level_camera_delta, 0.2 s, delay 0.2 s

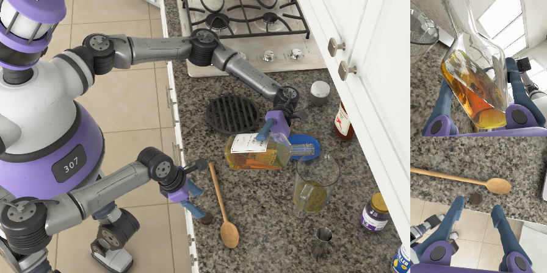R 3 1162 780, 50 87 6, 12 0 -99, 56. L 197 1097 908, -33 0 -94, -42 -90 14, 98. Camera 2171, 2 75 66, 100 -2 0

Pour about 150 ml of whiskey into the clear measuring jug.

R499499500500500500500 L500493501489499470491
